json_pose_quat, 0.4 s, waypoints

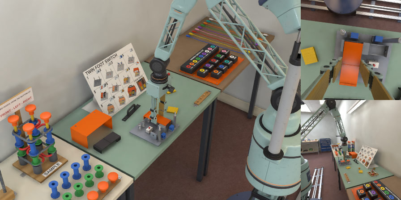R 629 171 65, 1 0 -100, 1 100 0, 57. Base. Camera -326 1623 1443, 46 -66 -59, -82 -57 1
{"arm": {"position": [0.629, 0.171, 0.065], "rotation": [0.005, 0.005, 1.000, 0.001], "gripper": 0.057}, "base": [0.000, 0.000, 0.000]}

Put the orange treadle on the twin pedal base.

{"arm": {"position": [0.629, 0.171, 0.064], "rotation": [0.004, 0.005, 1.000, 0.001], "gripper": 0.068}, "base": [0.000, 0.001, 0.000]}
